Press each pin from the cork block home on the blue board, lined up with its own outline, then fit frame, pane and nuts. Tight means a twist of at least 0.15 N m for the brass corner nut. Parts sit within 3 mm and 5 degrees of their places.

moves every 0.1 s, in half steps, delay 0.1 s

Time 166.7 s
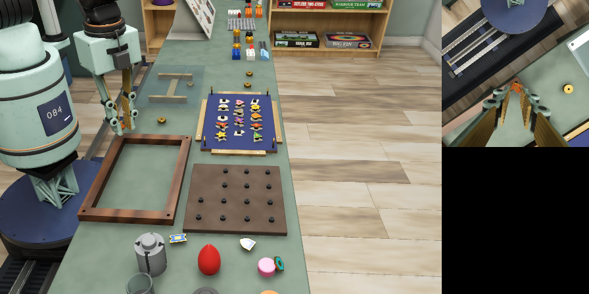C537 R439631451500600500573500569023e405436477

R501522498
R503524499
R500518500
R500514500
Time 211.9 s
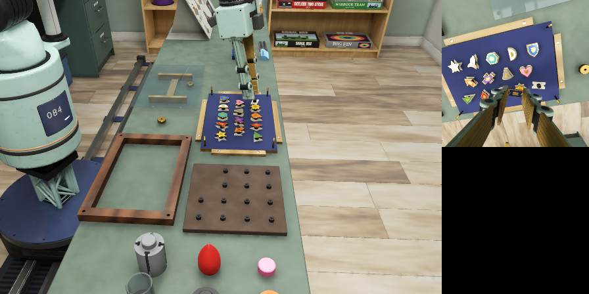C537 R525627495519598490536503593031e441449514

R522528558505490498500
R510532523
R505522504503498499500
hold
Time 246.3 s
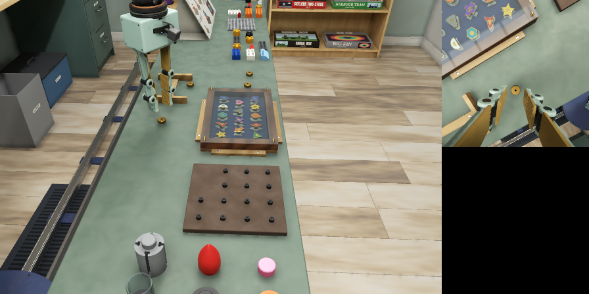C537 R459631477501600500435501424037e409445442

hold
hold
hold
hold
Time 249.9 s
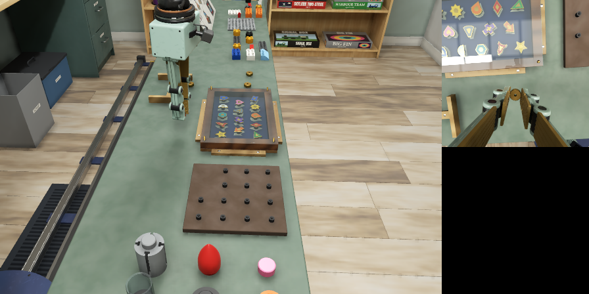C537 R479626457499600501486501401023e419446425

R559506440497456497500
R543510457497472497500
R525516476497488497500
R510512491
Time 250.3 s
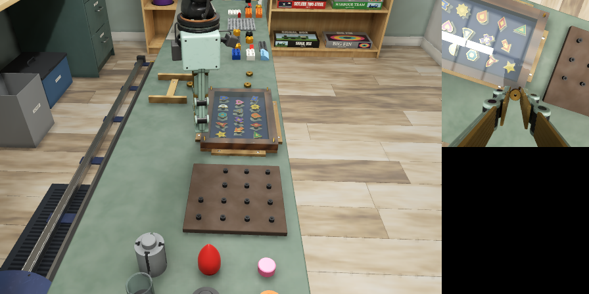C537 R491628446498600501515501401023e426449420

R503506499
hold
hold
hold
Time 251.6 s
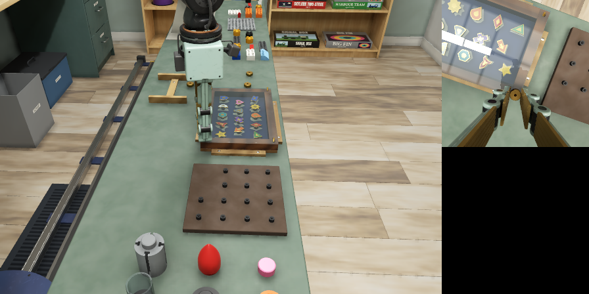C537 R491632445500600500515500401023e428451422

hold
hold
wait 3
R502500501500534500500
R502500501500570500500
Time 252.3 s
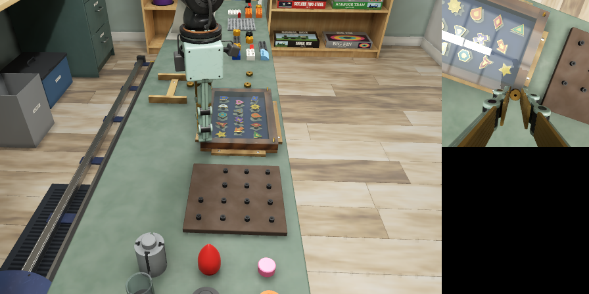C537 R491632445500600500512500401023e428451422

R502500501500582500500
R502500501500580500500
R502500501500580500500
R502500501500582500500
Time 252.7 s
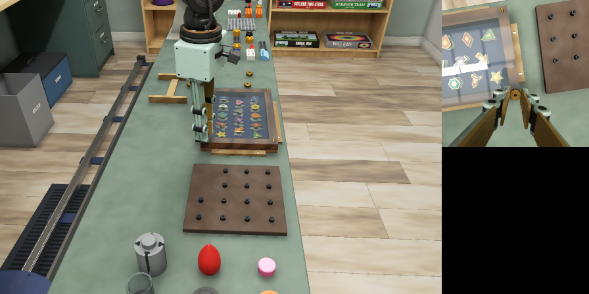C537 R491632445500600500453500412023e428451422

R502500501500582500500
R502500501500582500500
R500500500500582500500
R501500498500582500500
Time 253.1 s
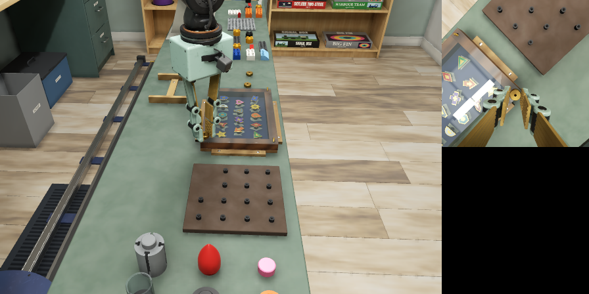C537 R491632445500600500410500457023e428451422

R501500498500580500500
R501500498500580500500
R500500500500582500500
R500500500500582500500
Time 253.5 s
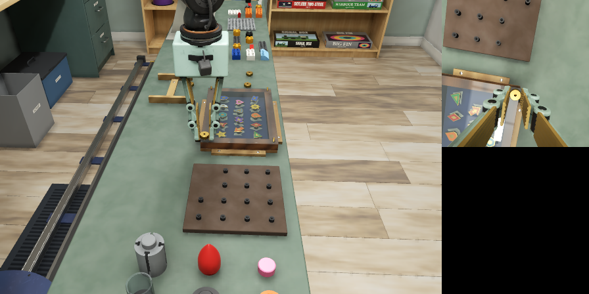C537 R491632445500600500402500517023e428451422

R501500498500580500500
R501500498500580500500
R501500498500580500500
R500500500500582500500
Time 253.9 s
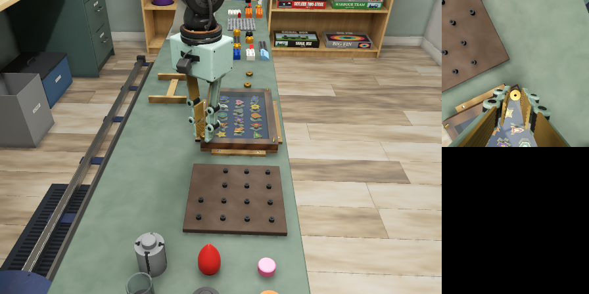C537 R491632445500600500430500572023e428451422

R498500499500582500500
R498500499500580500500
R498500499500580500500
R498500499500582500500
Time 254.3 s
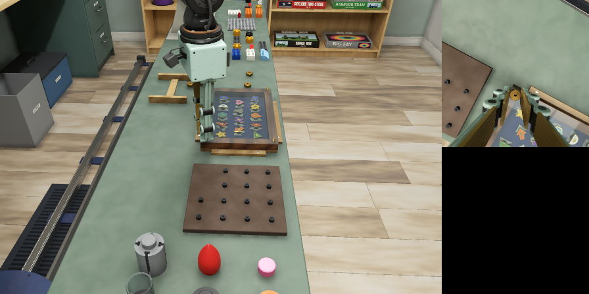C537 R491632445500600500485500599023e428451422

R498500499500582500500
R498500499500580500500
R498500499500580500500
R498500499500582500500
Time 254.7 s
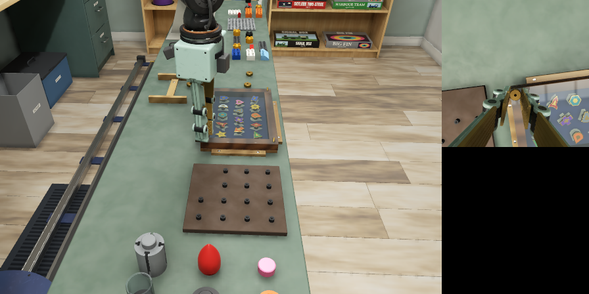C537 R491632445500600500546500589023e428451422

R498500499500582500500
R498498499500580500500
R497498501500580500500
R497498501500582500500
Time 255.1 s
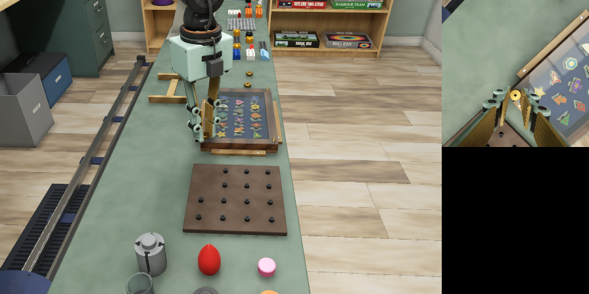C537 R491632445500600500589500545023e428451422

R500498500500582500500
R500498500500580500500
R500498500500580500500
R500498500500580500500
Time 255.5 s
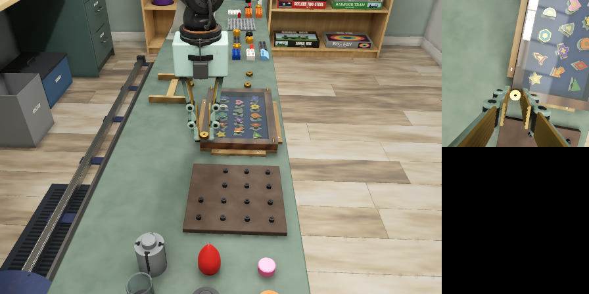C537 R491633445500600500599500485023e428451422

R500498500500582500500
R502498501500582500500
R502498501500582500500
R502498501500562500510
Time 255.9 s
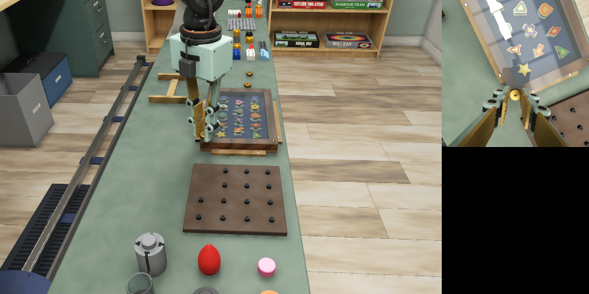C537 R491633445500600500571500430023e428451422

R502498501500530500508
hold
hold
hold
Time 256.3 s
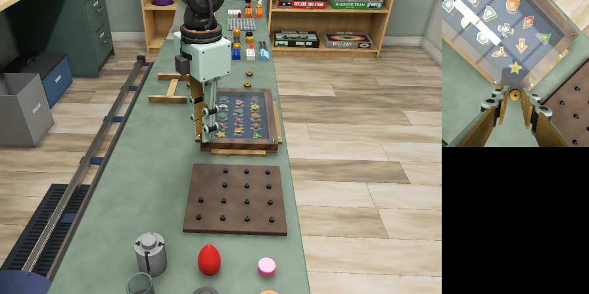C537 R491632445500600500554500416031e428451422

hold
R498502499500480500500
R498502499500448500500
R500500500500426500500
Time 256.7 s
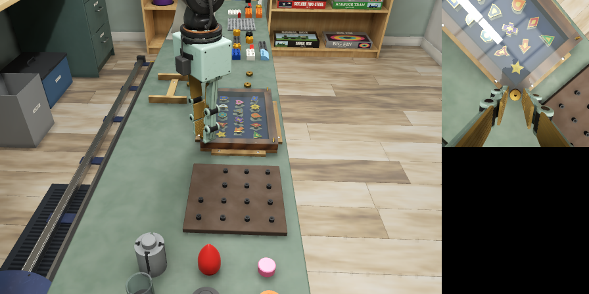C537 R491633445500600500569500428031e428451422

R500498500500420500500
R500500500500420500500
R500500500500420500500
R500500500500420500500
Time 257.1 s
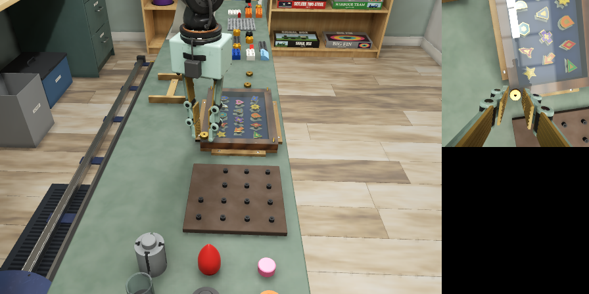C537 R491632445500600500598500481031e428451422

R500500500500420500500
R500500500500420500500
R500500500500420500500
R500500500500420500500
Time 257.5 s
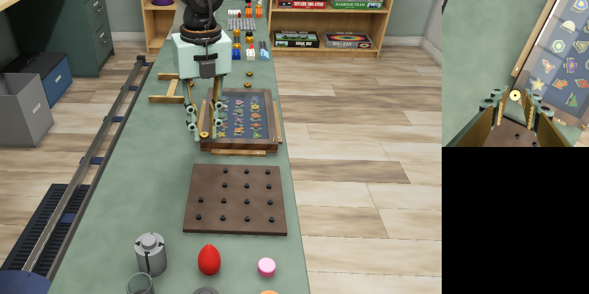C537 R491632445500600500591500541031e428451422

R500500500500420500500
R500500500500420500500
R500500500500420500500
R500502500500420500500
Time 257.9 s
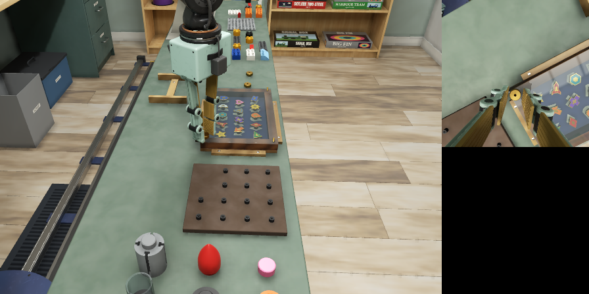C537 R491632445500600500550500587031e428451422

R500500500500420500500
R501500498500420500500
R500500500500420500500
R500500500500420500500
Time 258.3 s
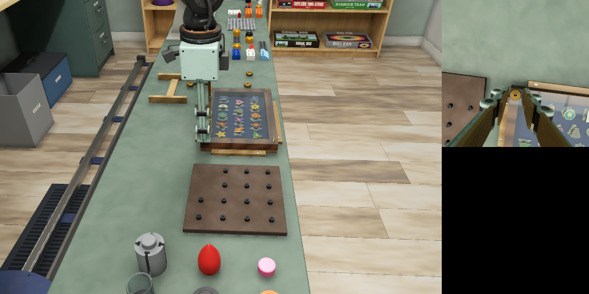C537 R491632445500600500491500600031e428451422

R500500500500420500500
R500500500500420500500
R500500500500420500500
R500500500500420500500
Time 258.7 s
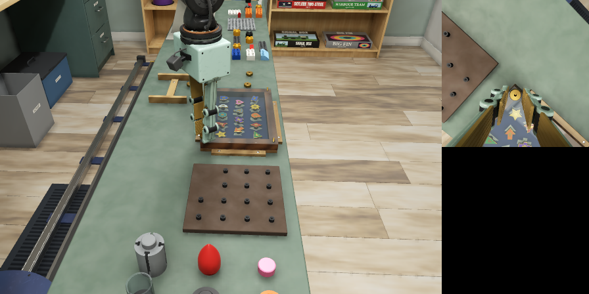C537 R491632445500600501435500576031e428451421

R500500500500420500500
R500500500498420499500
R500500500498420499500
R500500500500420500500
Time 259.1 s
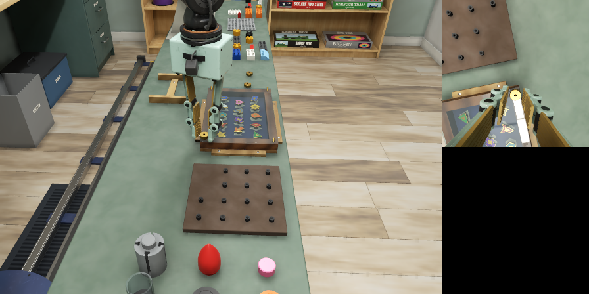C537 R491632445500600500403500524031e428451422

R500500500500420500500
R500500500500420500500
R500500500500420500500
R500500500500420500500
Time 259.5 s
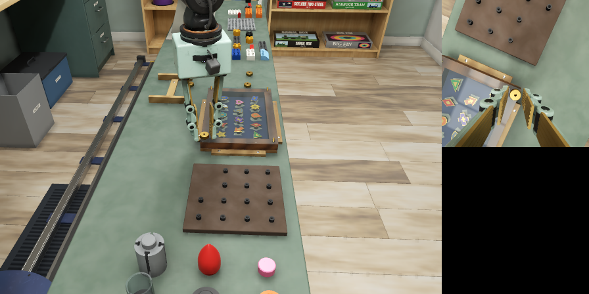C537 R491632445500600500407500463031e428451422

R500500500500420500500
R500500500500420500500
R500500500500420500500
R500500500500420500500
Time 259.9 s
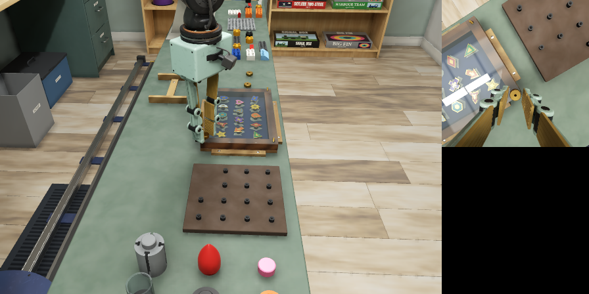C537 R491632445500600500446500416031e428451422

R500500500500420500500
R500500500500420500500
R500500500500422500500
R500500500500444500500
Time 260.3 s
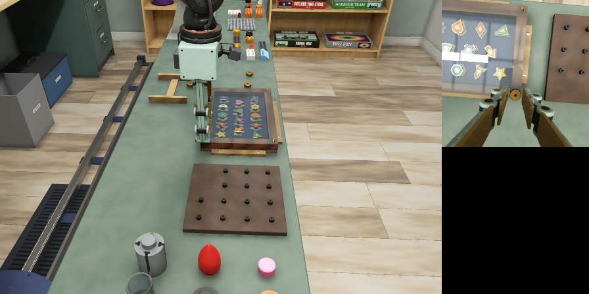C537 R491632445500600500504500400031e428451422

hold
hold
R500500500502500501487
hold
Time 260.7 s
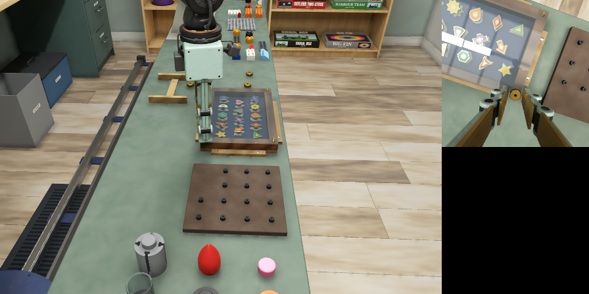C537 R491632445500600500514500401031e428451422

hold
hold
hold
hold
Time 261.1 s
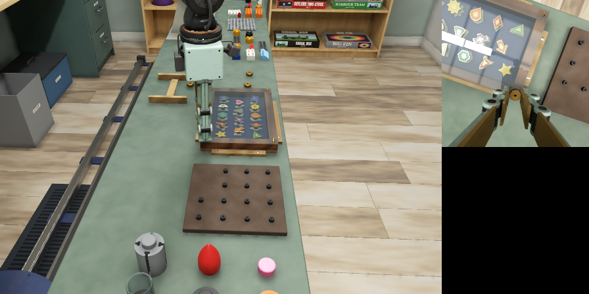C537 R491632445500600501514501401023e428451421

R500500500498502499491
R500500500498526499500
R500500500500558500500
R500500500500576500500
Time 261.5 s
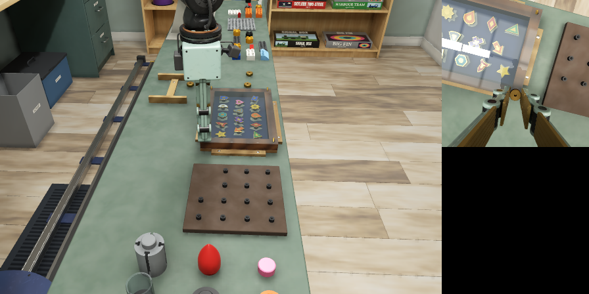C537 R491632445500600500492500400023e428451422

R500500500500580500500
R500500500500580500500
R500500500500580500500
R500500500500580500500
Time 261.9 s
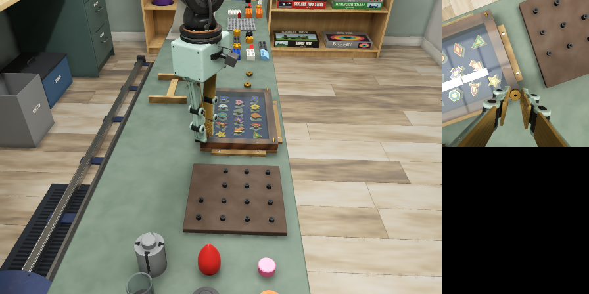C537 R491632445500600500436500423023e428451422

R500500500500580500500
R500500500500580500500
R500500500500580500500
R500500500500580500500
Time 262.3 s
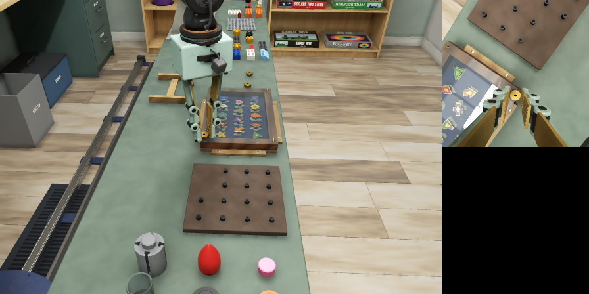C537 R491632445500600500403500474023e428451422

R500500500500580500500
R500500500500580500500
R500500500500580500500
R500500500500580500500
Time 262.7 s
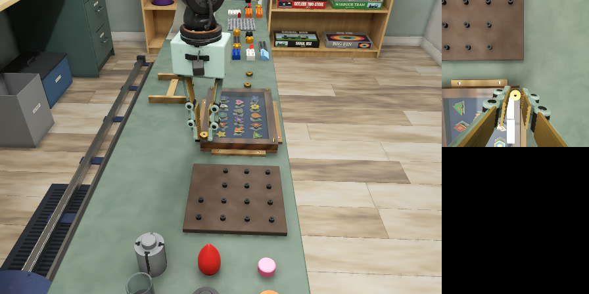C537 R491632445500600500406500535023e428451422

R500500500500580500500
R500498500500580500500
R500498500500580500500
R500498500500580500500
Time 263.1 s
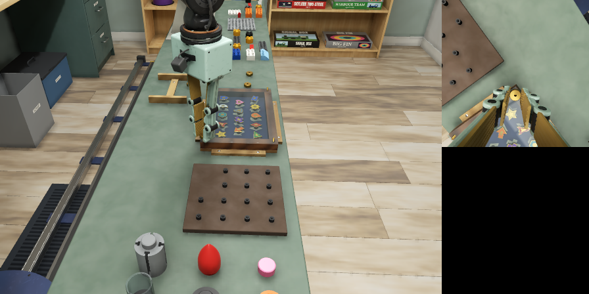C537 R491633445500600500444500583023e428451422

R500498500500580500500
R500498500500580500500
R501498498500580500500
R501498498500580500500
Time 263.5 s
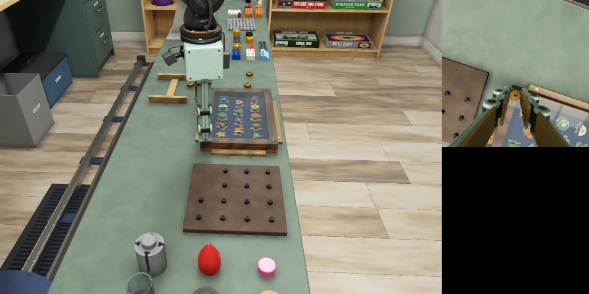C537 R491633445500600500502500600023e428451422

R500498500500580500500
R500498500500580500500
R500498500500582500500
R500498500500580500500
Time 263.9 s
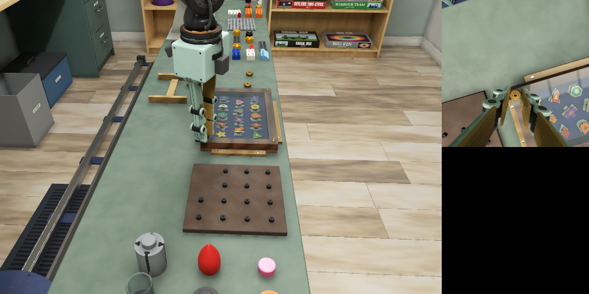C537 R491633445500600500560500580023e428451422

R500498500500580500500
R500498500500580500500
R500498500500580500500
R500498500500580500500
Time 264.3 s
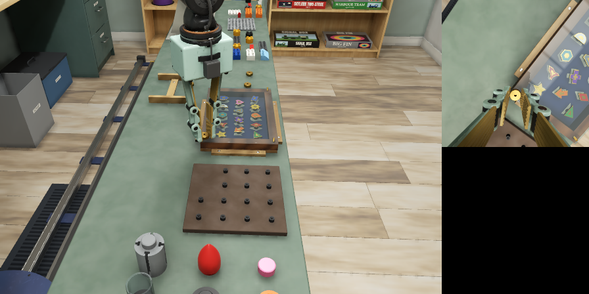C537 R491633445500600500595500531023e428451422

R500498500500580500500
R500498500500580500500
R500498500500580500500
R500498500500580500500
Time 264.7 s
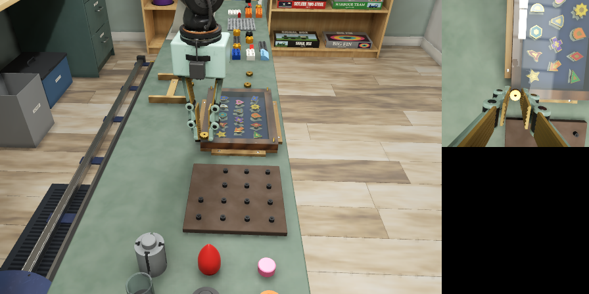C537 R491633445500600500595500470023e428451422

R500498500500580500500
R500498500500580500500
R500498500500578500510
R500498500500550500508
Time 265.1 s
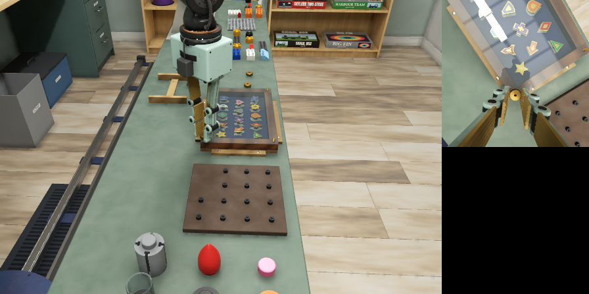C537 R491633445500600500561500421023e428451422

R500498500500518500500
hold
R500500500500494500500
R500500500500468500500
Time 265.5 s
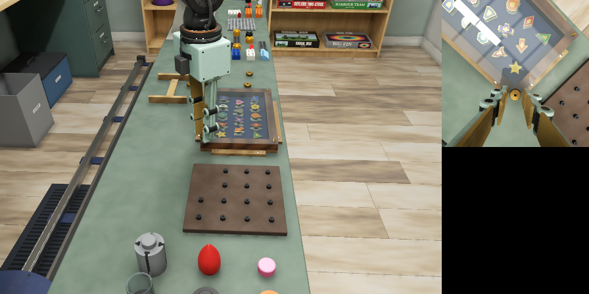C537 R491632445500600500556500417031e428451422

R500500500500438500500
R500502500500422500500
R500500500500418500500
R500500500500420500500
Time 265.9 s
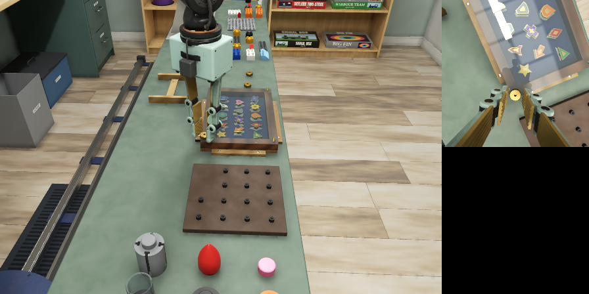C537 R491632445500600500591500458031e428451422

R498500499500420500500
R500500500500420500500
R500500500500420500500
R500500500500420500500
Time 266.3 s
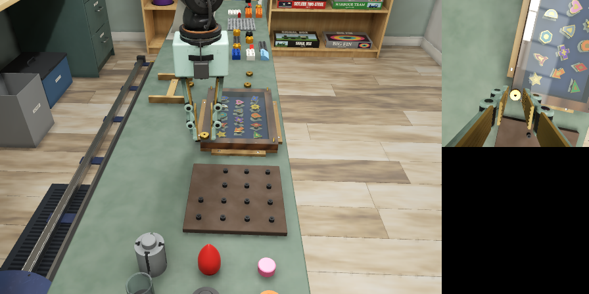C537 R491632445500600500598500518031e428451422

R500500500500420500500
R500500500500420500500
R500500500500420500500
R500500500500420500500
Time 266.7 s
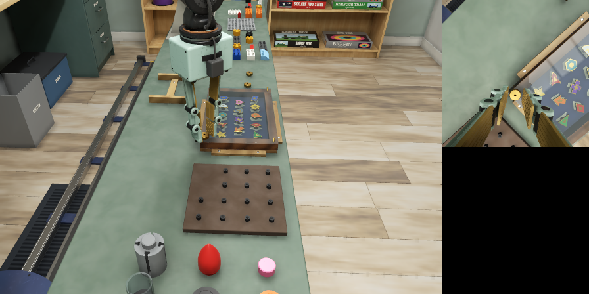C537 R491632445500600500570500572031e428451422

R500500500500420500500
R500500500500420500500
R500500500500420500500
R500500500498420499500
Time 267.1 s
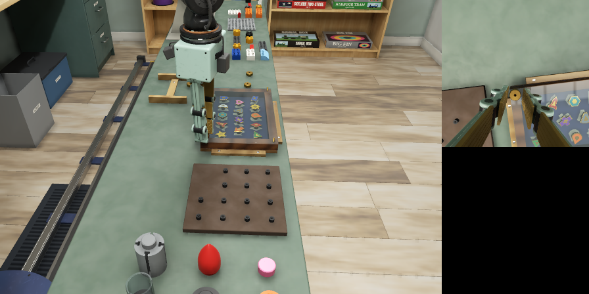C537 R491632445500600501516499599031e428451421

R501500498498420499500
R500500500500420500500
R500500500500420500500
R500500500500420500500
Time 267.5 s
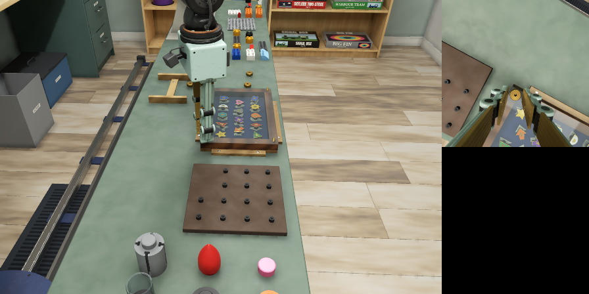C537 R491632445500600500455500590031e428451422

R500500500500420500500
R500500500500420500500
R500500500500420500500
R500500500500420500500
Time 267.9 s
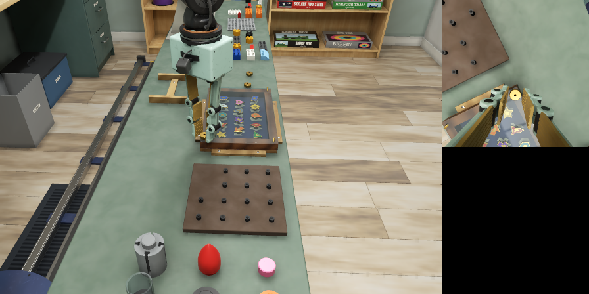C537 R491632445500600500412500547031e428451422

R500500500500420500500
R500500500500420500500
R500500500500420500500
R500500500500420500500
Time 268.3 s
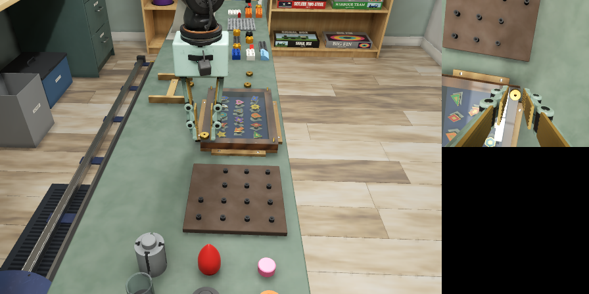C537 R491632445500600500401500487031e428451422

R500500500500420500500
R500500500500420500500
R500500500500420500500
R500500500500420500500
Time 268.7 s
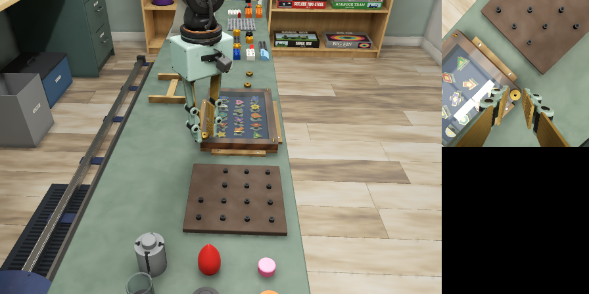C537 R491632445500600500427500432031e428451422

R500500500500420500500
R500500500500420500500
R500500500500420500500
R500500500500420500500
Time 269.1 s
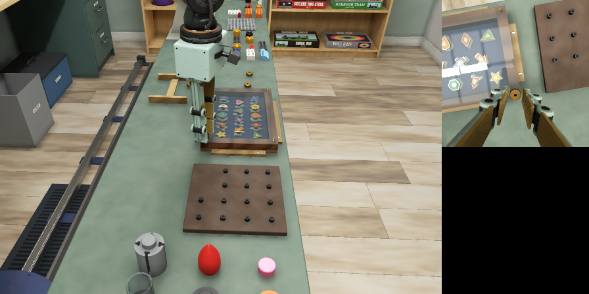C537 R491632445500600500480500402031e428451422

R500500500500428500500
R500500500500458500500
hold
hold
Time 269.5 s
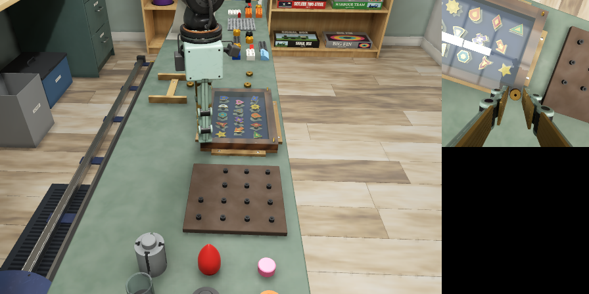C537 R491632445500600500514500401031e428451422

R500500500500500500486
hold
hold
hold
hold
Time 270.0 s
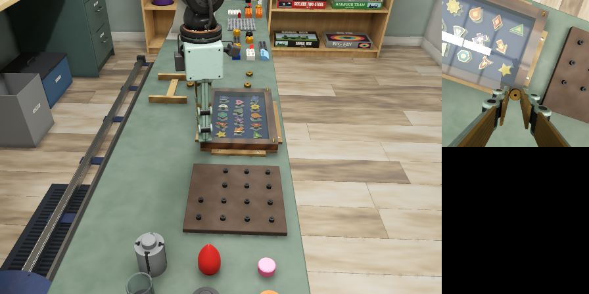C537 R491632445500600500514500401024e428451422

hold
R500500500500500500491
R500500500500522500500
R500500500500554500500
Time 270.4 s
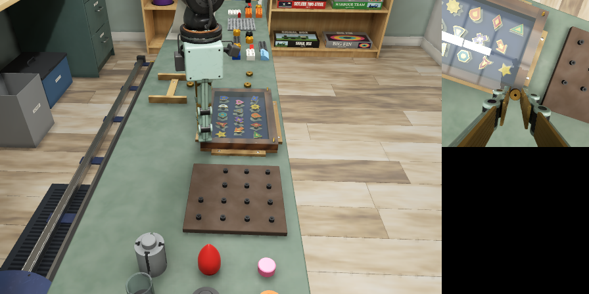C537 R491632445500600500507500400023e428451422

R500500500500574500500
R500500500500580500500
R500500500500582500500
R500500500500580500500
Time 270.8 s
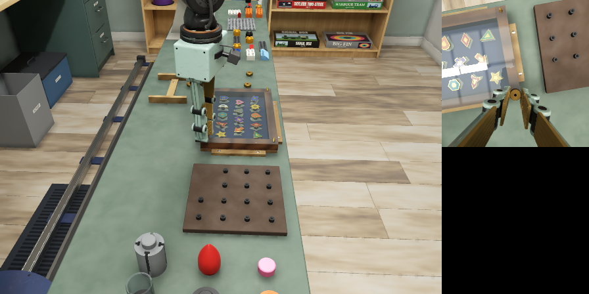C537 R491632445500600500450500413023e428451422

R500500500500580500500
R500500500500580500500
R500500500500580500500
R500500500500580500500
